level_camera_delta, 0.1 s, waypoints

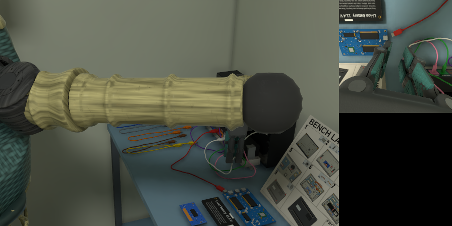R 215 724 1147, -1 100 0, -6 0 100, 26. Base. Camera 862, 1 45 89, 100 -2 0

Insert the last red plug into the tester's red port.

R467506507499579499500 B501500500
